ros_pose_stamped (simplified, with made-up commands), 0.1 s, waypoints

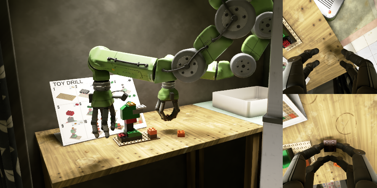R 403 -90 70, 7 -5 -100, -59 -80 -1, 25, tips 19 -19 146, 18 22 146, -18 5 141, -18 -5 141. L 421 299 121, 0 0 -100, -50 87 0, 57, tips 18 37 147, 18 -37 147, -18 -37 146, -18 36 146. Base. Camera -233 901 427, 61 -77 -20, -79 -62 -4
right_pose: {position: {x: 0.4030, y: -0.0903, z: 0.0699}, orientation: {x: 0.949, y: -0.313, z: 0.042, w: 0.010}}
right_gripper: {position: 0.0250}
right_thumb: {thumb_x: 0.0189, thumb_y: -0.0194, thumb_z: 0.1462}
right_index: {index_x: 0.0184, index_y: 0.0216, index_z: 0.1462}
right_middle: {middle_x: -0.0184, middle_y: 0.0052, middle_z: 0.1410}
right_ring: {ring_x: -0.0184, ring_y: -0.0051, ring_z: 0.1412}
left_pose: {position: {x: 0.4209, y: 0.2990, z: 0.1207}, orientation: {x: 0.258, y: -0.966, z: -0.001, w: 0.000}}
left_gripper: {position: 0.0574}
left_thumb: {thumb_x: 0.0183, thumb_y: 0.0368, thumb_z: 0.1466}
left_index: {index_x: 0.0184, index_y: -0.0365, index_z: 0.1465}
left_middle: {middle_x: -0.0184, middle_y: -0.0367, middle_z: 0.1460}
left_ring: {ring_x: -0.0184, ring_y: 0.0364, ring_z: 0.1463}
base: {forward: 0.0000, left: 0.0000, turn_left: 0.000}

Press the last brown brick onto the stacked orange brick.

right_pose: {position: {x: 0.3710, y: -0.0010, z: 0.0799}, orientation: {x: 0.960, y: -0.278, z: 0.035, w: 0.007}}
right_gripper: {position: 0.0110}
right_thumb: {thumb_x: 0.0188, thumb_y: 0.0062, thumb_z: 0.1343}
right_index: {index_x: 0.0184, index_y: -0.0155, index_z: 0.1272}
right_middle: {middle_x: -0.0184, middle_y: -0.0137, middle_z: 0.1301}
right_ring: {ring_x: -0.0184, ring_y: 0.0131, ring_z: 0.1295}
left_pose: {position: {x: 0.4210, y: 0.2994, z: 0.1206}, orientation: {x: 0.260, y: -0.966, z: -0.001, w: -0.001}}
left_gripper: {position: 0.0572}
left_thumb: {thumb_x: 0.0183, thumb_y: 0.0372, thumb_z: 0.1466}
left_index: {index_x: 0.0184, index_y: -0.0369, index_z: 0.1465}
left_middle: {middle_x: -0.0184, middle_y: -0.0371, middle_z: 0.1461}
left_ring: {ring_x: -0.0184, ring_y: 0.0364, ring_z: 0.1464}
base: {forward: 0.0012, left: 0.0002, turn_left: 0.001}
